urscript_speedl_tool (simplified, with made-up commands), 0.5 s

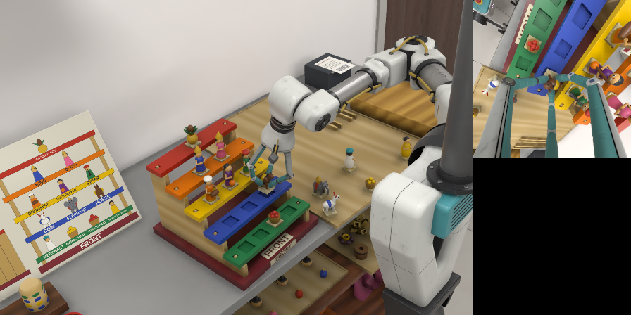R -3 876 1130, -23 95 20, -70 -31 65, 16, tips 0 -13 198, 13 6 199, -13 6 199. Base. Camera 1028, -5 57 82, 100 9 0

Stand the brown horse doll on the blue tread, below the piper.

speedl(in_tool([0.001, -0.004, 0.005, -0.02, -0.02, -0.02]), a=5)
rq_move(253)
set_thumb([0.000, 0.000, 0.000])
set_index([-0.002, 0.002, 0.000])
set_middle([0.001, 0.002, 0.000])
set_base([0.000, 0.000, 0.000])
